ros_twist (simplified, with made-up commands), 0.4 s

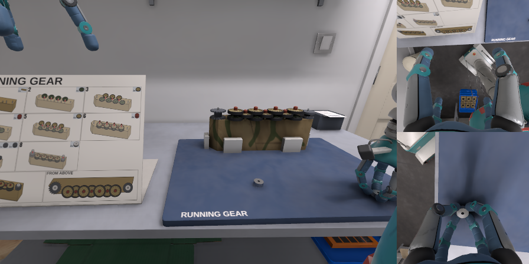R 86 -546 830, 0 0 -100, 23 -97 0, 18, tips 0 -16 124, 16 0 124, 0 15 124, -16 0 124. L 415 -52 1112, 0 0 -100, 0 -100 0, 126, tips 0 73 123, 73 0 123, 0 -73 123, -73 0 123. Base. Head -43 21. Camera 145 -63 1078, 68 -64 -36, -68 -73 0

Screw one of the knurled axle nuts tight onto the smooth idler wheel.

right_twist: {linear: {x: 0.000, y: 0.000, z: 0.000}, angular: {x: 0.00, y: 0.00, z: 0.00}}
right_gripper: {position: 0.001}
right_thumb: {thumb_x: 0.000, thumb_y: 0.015, thumb_z: -0.015}
right_index: {index_x: -0.026, index_y: 0.000, index_z: -0.020}
right_middle: {middle_x: 0.000, middle_y: -0.026, middle_z: -0.020}
right_ring: {ring_x: 0.026, ring_y: 0.000, ring_z: -0.020}
left_twist: {linear: {x: 0.000, y: 0.000, z: 0.000}, angular: {x: 0.00, y: 0.00, z: 0.00}}
left_gripper: {position: 0.126}
left_thumb: {thumb_x: 0.000, thumb_y: 0.000, thumb_z: 0.000}
left_index: {index_x: 0.000, index_y: 0.000, index_z: 0.000}
left_middle: {middle_x: 0.000, middle_y: 0.000, middle_z: 0.000}
left_ring: {ring_x: 0.000, ring_y: 0.000, ring_z: 0.000}
cmd_vel: {linear: {x: 0.000, y: 0.000}, angular: {z: 0.000}}
head: {pan: 0.00, tilt: 0.00}
